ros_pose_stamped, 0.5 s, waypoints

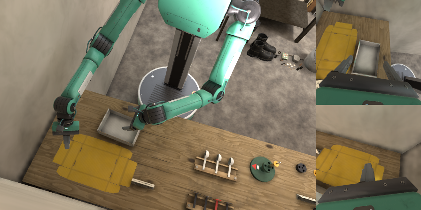R 896 -279 1002, 62 21 -76, 51 -84 17, 0. L 664 -72 1033, 4 -61 -79, -100 -7 0, 95. Base. Camera 1045 135 2097, -43 -9 -90, -39 92 9
right_pose: {position: {x: 0.8956, y: -0.2795, z: 1.0016}, orientation: {x: -0.896, y: -0.278, z: -0.347, w: 0.012}}
right_gripper: {position: 0.0000}
left_pose: {position: {x: 0.6639, y: -0.0723, z: 1.0331}, orientation: {x: 0.690, y: -0.647, z: 0.238, w: 0.222}}
left_gripper: {position: 0.0950}
base: {forward: 0.0000, left: 0.0000, turn_left: 0.000}

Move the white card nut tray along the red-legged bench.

right_pose: {position: {x: 0.8958, y: -0.2799, z: 0.8885}, orientation: {x: -0.896, y: -0.278, z: -0.347, w: 0.011}}
right_gripper: {position: 0.0001}
left_pose: {position: {x: 0.6641, y: -0.0722, z: 0.9202}, orientation: {x: 0.690, y: -0.647, z: 0.237, w: 0.222}}
base: {forward: 0.0001, left: 0.0000, turn_left: 0.000}
